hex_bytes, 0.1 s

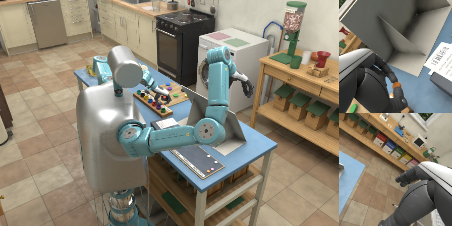R 271 603 1053, 0 100 0, 94 0 35, 96, tips 15 -12 123, 21 106 124, 4 106 125. L -42 954 1559, 0 100 0, -98 0 -21, 4, tips 18 -33 106, 18 -59 108, 6 -45 64. Base. Camera 1090, 0 55 84, 100 0 0

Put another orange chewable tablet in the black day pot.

80080080080080080000080080080080080080080080080072784D7FD80080E7D7FFA800800800800800800800800800800800800
